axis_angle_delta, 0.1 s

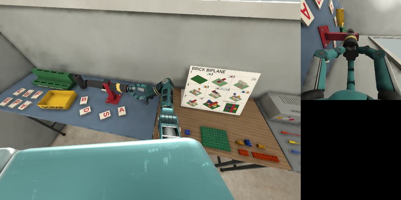R -54 570 146, -96 27 0, 13 46 88, 36, tips 0 -26 152, 22 13 152, -24 14 152. Base. Head 86 52. Camera 35 76 653, 4 61 -79, 100 -7 0

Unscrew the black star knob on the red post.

position: 0.0 0.0 0.0; rotation: 0.96 -0.27 0.00 17.4; gripper: 1.7; thumb: 0.0 2.3 -1.2; index: -2.9 -1.7 -1.9; middle: 3.0 -1.7 -1.9
base: 0.0 0.0 0.0
head: -0.1 0.0
